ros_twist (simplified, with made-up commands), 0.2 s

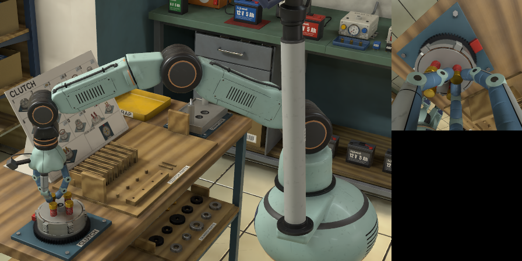R 518 401 109, 1 -1 -100, 44 -90 1, 14, tips 0 -14 146, 10 9 145, -16 7 147. Base. Camera -476 1502 1049, 41 -79 -46, -88 -47 3

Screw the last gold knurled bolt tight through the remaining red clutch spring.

twist: {linear: {x: 0.002, y: 0.009, z: 0.000}, angular: {x: 0.00, y: 0.00, z: 0.00}}
gripper: {position: 0.013}
thumb: {thumb_x: -0.005, thumb_y: -0.002, thumb_z: 0.008}
index: {index_x: 0.009, index_y: -0.009, index_z: 0.005}
middle: {middle_x: 0.004, middle_y: 0.007, middle_z: 0.000}
cmd_vel: {linear: {x: 0.000, y: 0.000}, angular: {z: 0.00}}
